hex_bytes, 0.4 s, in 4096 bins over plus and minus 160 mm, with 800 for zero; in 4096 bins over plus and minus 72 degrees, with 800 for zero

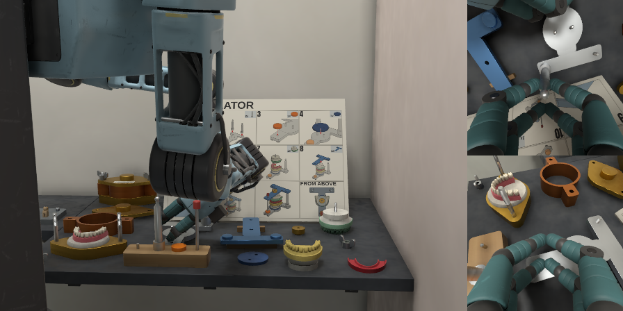R -135 358 1111, -69 66 28, 37 0 93, 0, tips 19 -5 130, 19 8 130, -19 6 129, -19 -7 130. L -57 305 1229, 1 100 0, -91 1 42, 8, tips 18 12 130, 19 -13 130, -19 -5 130, -19 6 130. Base. Camera 398, 0 19 98, 100 1 0

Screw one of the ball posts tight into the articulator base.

800800800800800800FFF8008008008008008008008008008008008008217867FE801805B55FFF800800800800800800800800800800800800800800800
